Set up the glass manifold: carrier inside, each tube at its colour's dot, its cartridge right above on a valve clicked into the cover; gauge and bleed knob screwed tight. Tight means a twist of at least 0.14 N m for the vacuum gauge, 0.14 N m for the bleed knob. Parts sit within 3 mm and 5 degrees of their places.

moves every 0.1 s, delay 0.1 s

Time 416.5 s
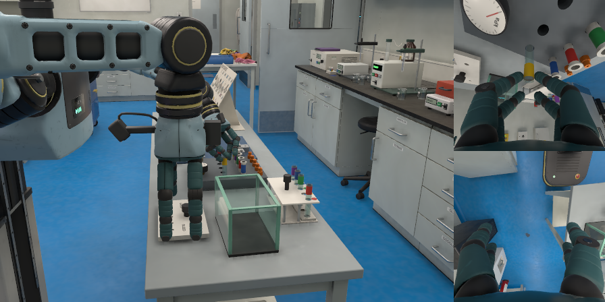C519 R483565380500600500493500600112t519434631i519566631m481566631r481434631e414510346 L499607556537581455578500563014t519514631i519483631m481485631r481515631e409535598

L499496500t500497499i500504499m500503499r500497499
L499489500t500495497i500508497m500507497r500494497
L499478500
L499466500t500494498i500509497m500506498r500495498
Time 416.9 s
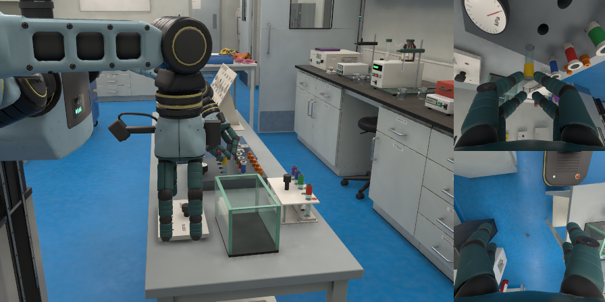C519 R483565380500600500493500600112t519434631i519566631m481566631r481434631e414510346 L499606556537581455578500563012t519512631i519484631m481490630r481511630e409535598

L503457497
L510451490
L521453481
L532458470e535497496
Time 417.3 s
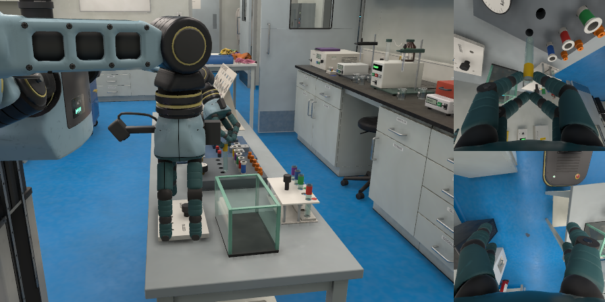C519 R483565380500600500493500600112t519434631i519566631m481566631r481434631e414510346 L500593555537581455577500563011t519512631i519485631m481494629r481508628e407533598

L541466462499501500500e549496492
L546472458
L548477456
L549479455
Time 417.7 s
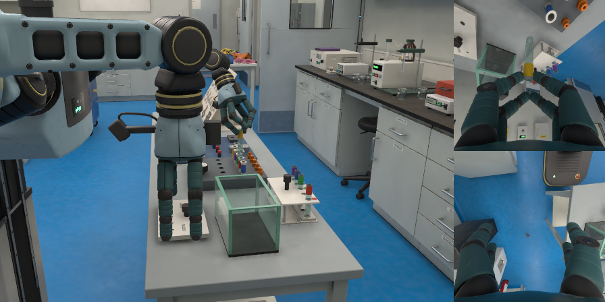C519 R483565380500600500493500600112t519434631i519566631m481566631r481434631e414509346 L513581545536581454578501563011t519512631i519485631m481494629r481508628e421532596

L549481454500500499500
L550483454
L550488454
L551495454500500499500e552497456
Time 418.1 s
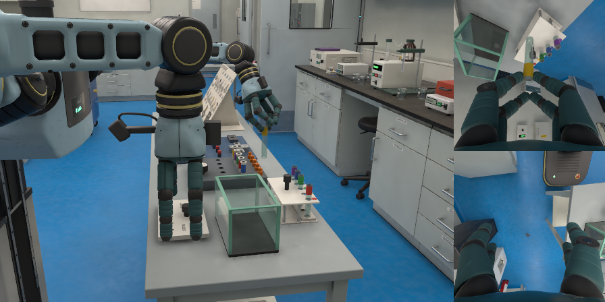C519 R483565380500600500493500600112t519434631i519566631m481566631r481434631e414509346 L530575530536581454578501562011t519512631i519485631m481494629r481508628e440531587

L548506456
L544520459
L535531467
L524537478
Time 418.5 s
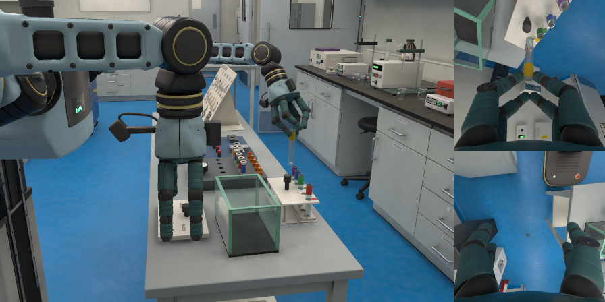C519 R483565380500600500493500600112t519434631i519566631m481566631r481434631e414509346 L546576516535581453579501561011t519512631i519485631m481494629r481508628e457531572

L514535488
L506529495
L502522499
L500515500
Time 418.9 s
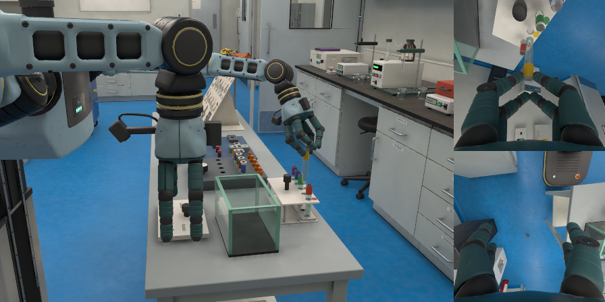C519 R483565380500600500493500600112t519434631i519566631m481566631r481434631e414509346 L553587509535581454579501562011t519512631i519485631m481494629r481508628e462537564

L499510501
hold
Lt500496499i500510497
hold
